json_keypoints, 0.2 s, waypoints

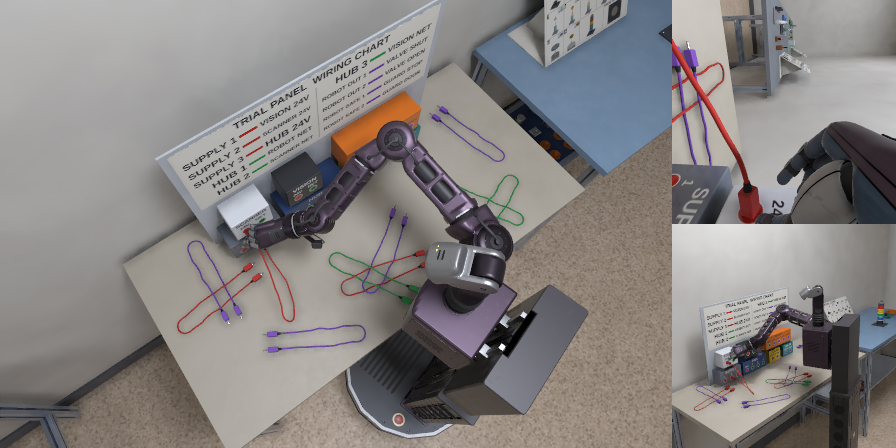R 553 118 178, 75 6 -65, 13 96 23, 17, tips 13 19 104, 13 60 105, 6 36 60, -8 34 54, -18 33 48. Base. Camera 96 320 1322, 25 -29 -92, -77 -64 -1
{"arm": {"points": [462.8, 111.2, 256.3, 551.0, 100.4, 173.6, 555.7, 135.7, 182.1], "thumb": [13.0, 18.8, 104.4], "index": [12.7, 60.1, 105.3], "middle": [5.5, 36.1, 60.2], "ring": [-8.0, 33.8, 53.6], "little": [-18.1, 32.8, 47.6]}, "base": [0.0, 0.0, 0.000]}

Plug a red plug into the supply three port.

{"arm": {"points": [451.3, 109.8, 268.0, 539.5, 98.7, 185.3, 544.2, 134.2, 193.8], "thumb": [12.6, 18.7, 104.4], "index": [12.6, 60.0, 105.3], "middle": [4.8, 36.4, 61.9], "ring": [-8.0, 33.4, 54.9], "little": [-18.1, 32.8, 48.6]}, "base": [0.1, 0.0, 0.000]}
